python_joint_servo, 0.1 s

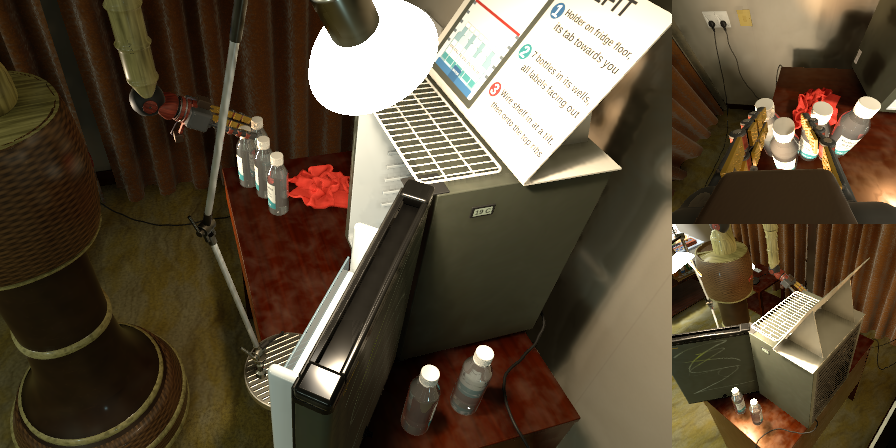R joints -6 22 81 75 19 -58 -1, 612 -13 948, 84 -19 -51, -22 -98 1, 56. Torso joints 455. Base. Camera 29 -1134 1780, 46 56 -69, 80 -60 5
arm.servo_j([-0.108, 0.385, 1.417, 1.308, 0.333, -1.013, -0.015])
arm.gripper.move(0.056)
torso.move(0.455)
base.move(0.000, 0.000, 0.000)

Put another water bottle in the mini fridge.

arm.gripper.move(0.020)
